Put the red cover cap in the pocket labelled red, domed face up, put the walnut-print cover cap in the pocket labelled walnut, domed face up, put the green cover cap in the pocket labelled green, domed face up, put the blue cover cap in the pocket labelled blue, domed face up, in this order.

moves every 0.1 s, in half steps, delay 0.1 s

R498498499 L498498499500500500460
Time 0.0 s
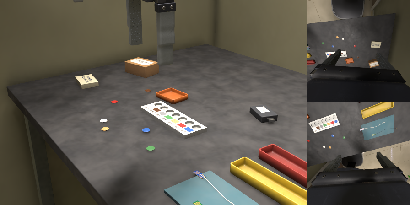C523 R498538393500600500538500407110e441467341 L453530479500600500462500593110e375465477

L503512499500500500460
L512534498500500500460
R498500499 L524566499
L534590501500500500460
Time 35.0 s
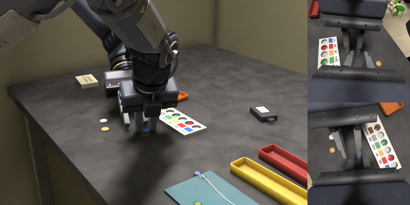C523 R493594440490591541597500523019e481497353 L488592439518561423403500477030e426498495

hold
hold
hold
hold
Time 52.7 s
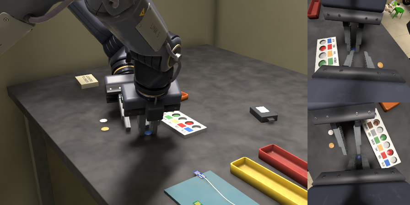C523 R494594436490590541597500522016e481497350 L489594438518559422403500477030e427501496

hold
hold
hold
hold
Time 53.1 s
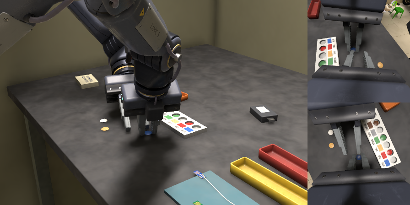C523 R494594436490590541597500522016e481497350 L489594438518559422403500477030e427501496

hold
hold
hold
hold
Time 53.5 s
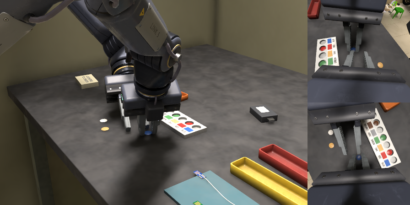C523 R494594436490590541597500522016e481497350 L489594438518559422403500477030e427501496

hold
hold
hold
hold
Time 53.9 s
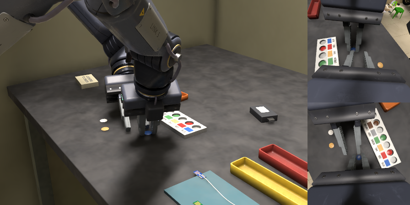C523 R494594436490590541597500522016e481497350 L489594438518559422403500477030e427501496

hold
hold
hold
hold
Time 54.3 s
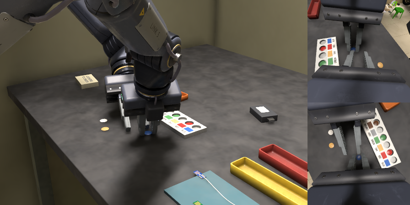C523 R494594436490591541597500522016e481497350 L489594438518559422403500477030e427501496

hold
hold
hold
hold
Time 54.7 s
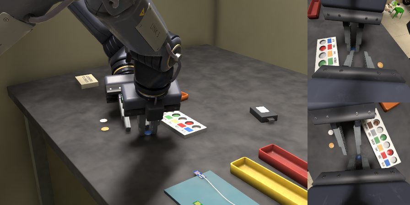C523 R494594436490591541597500522016e481497350 L489594438518559422403500477030e427501496

hold
hold
hold
hold
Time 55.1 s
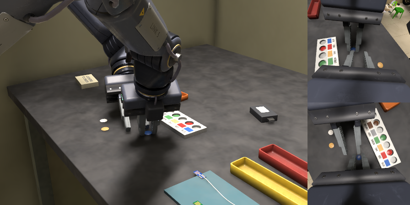C523 R494594436490591541597500522016e481497350 L489594438518559422403500477030e427501496

hold
hold
hold
hold
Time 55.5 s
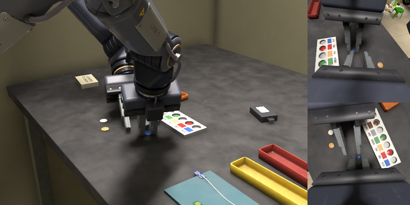C523 R494594436490591541597500522016e481497350 L489594438518559422403500477030e427501496

hold
hold
hold
hold
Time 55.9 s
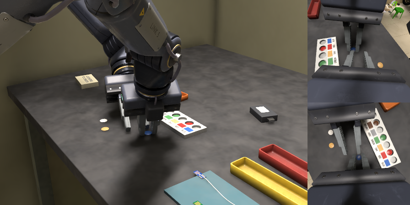C523 R494594436490591541597500522016e481497350 L489594438518559422403500477030e427501496

hold
hold
hold
hold
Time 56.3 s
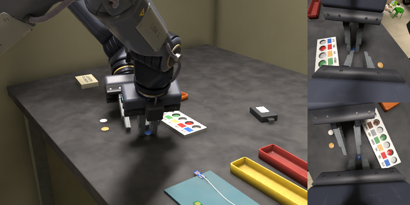C523 R494594436490590541597500522016e481497350 L489594438518559422403500477030e427501496

hold
hold
hold
hold
